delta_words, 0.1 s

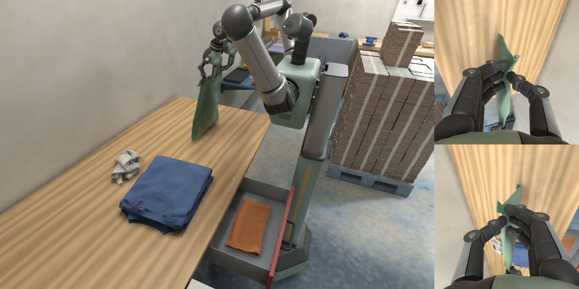R 41 406 1383, -28 95 12, 88 30 -35, 2, tips 0 -8 143, 23 5 144, 0 12 147, -23 5 144. L -40 407 1190, -28 95 11, -88 -30 36, 3, tips 0 8 143, 23 -6 144, 0 -12 147, -23 -7 145. Base. Camera 1635, 2 55 83, 100 -3 0

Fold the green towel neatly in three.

R right 23 up 29 near 9 tipright 1 close 2t500509496i500499500m500491497r500499500 L right 23 up 28 near 9 tipnear 1 tipright 1 close 3t500491496i500500500m500509497r500502499 B500500500
